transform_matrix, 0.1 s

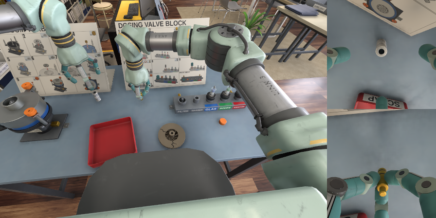R 532 54 49, -1 0 -100, -55 -83 0, 8, tips 0 -11 146, 11 6 146, -11 6 146. L 566 265 125, 0 0 -100, 85 -53 0, 95, tips 0 60 147, 45 -26 147, -47 -27 147. Base. Head -6 52. Camera 102 -6 489, 61 -6 -79, -10 -99 0
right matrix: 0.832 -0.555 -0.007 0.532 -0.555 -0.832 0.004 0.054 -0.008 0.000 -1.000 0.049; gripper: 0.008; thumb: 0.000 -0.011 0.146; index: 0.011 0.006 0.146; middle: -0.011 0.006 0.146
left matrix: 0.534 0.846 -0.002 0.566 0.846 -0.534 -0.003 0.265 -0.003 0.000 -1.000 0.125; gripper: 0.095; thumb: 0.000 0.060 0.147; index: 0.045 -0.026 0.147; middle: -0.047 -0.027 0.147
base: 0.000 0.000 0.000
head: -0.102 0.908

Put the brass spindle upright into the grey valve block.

right matrix: 0.832 -0.554 -0.007 0.533 -0.554 -0.832 0.004 0.055 -0.008 0.000 -1.000 0.050; gripper: 0.000; thumb: 0.000 0.002 0.139; index: -0.004 -0.003 0.136; middle: 0.004 -0.002 0.137
left gripper: 0.076; thumb: 0.000 0.051 0.147; index: 0.035 -0.020 0.147; middle: -0.037 -0.022 0.147
head: -0.100 0.908
